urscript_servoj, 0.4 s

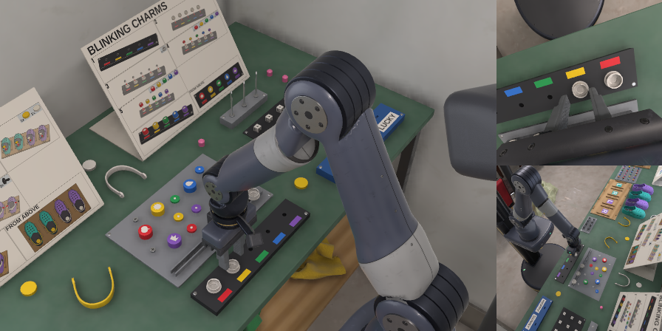R joints 0 38 104 0 39 0, 440 -1 845, -2 0 -100, 1 100 0, 36. Torso joints 490. Base. Camera -52 570 1874, 43 -55 -71, -79 -62 0
servoj([0.0046, 0.6601, 1.8138, 0.0037, 0.6859, -0.0022])
rq_move(173)
set_torso([0.490])
set_base([0.000, 0.000, 0.0000])

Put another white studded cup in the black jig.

servoj([0.0859, 0.7371, 1.6225, 0.0011, 0.8015, -0.0812])
set_base([0.000, 0.000, 0.0002])
